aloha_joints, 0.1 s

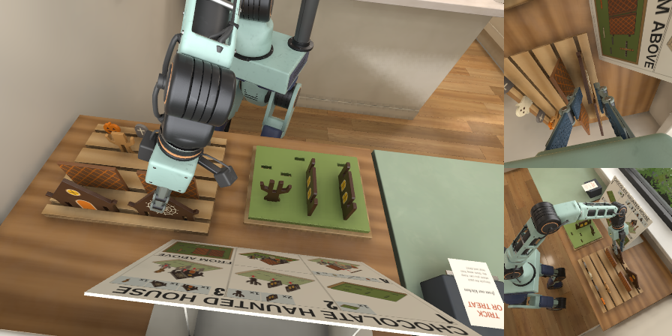R joints -16 40 5 77 -27 65 101, 618 99 97, 13 -34 -93, 93 36 0, 30. Torso joints 327. Camera 772 340 545, -54 -21 -81, -45 89 7
[-0.286, 0.702, 0.081, 1.339, -0.466, 1.143, 1.758, 0.22, 0.327]

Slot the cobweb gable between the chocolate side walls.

[-0.287, 0.702, 0.080, 1.339, -0.466, 1.143, 1.758, 0.00, 0.327]
